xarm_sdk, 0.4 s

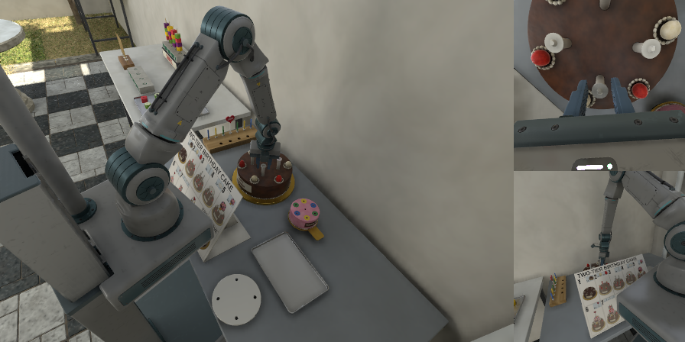R 528 0 146, 12 10 -99, 64 -76 0, 32. Base. Camera -86 -489 882, 54 46 -70, 69 -72 6
arm.set_servo_cartesian([528.2, 0.3, 145.9, -180.0, -8.7, 40.1])
arm.set_gripper_position(246)
base.move(0.0, 0.0, 0.0)

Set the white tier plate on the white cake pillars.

arm.set_servo_cartesian([525.9, -5.6, 160.4, -179.6, -8.4, 39.6])
